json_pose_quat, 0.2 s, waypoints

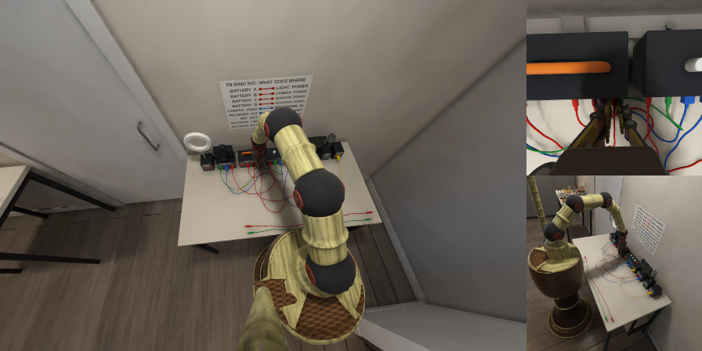R 664 140 53, 2 0 -100, 2 -100 0, 11. Base. Head -6 61. Camera 45 187 1051, 48 -5 -88, -11 -99 0
{"arm": {"position": [0.664, 0.140, 0.053], "rotation": [0.001, 1.000, 0.009, 0.012], "gripper": 0.011}, "base": [0.000, 0.000, 0.000], "head": [-0.109, 1.065]}

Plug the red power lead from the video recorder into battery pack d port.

{"arm": {"position": [0.663, 0.140, 0.053], "rotation": [0.002, 1.000, 0.009, 0.014], "gripper": 0.026}}
